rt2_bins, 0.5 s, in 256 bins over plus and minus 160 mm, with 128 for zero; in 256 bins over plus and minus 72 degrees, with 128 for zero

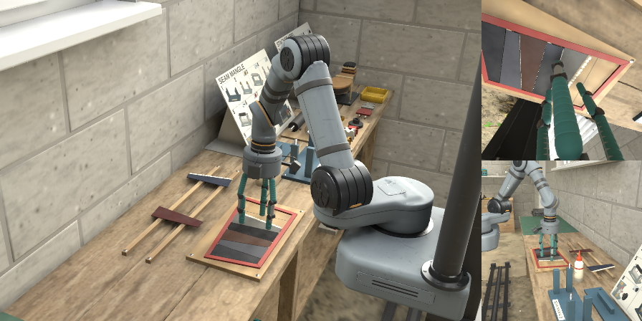R 424 -64 36, -1 8 -100, 90 -42 -4, 71. Base. Camera -41 1135 855, 36 -82 -45, -91 -41 3

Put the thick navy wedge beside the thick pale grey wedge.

0 128 128 131 128 128 128 114 128 128 128
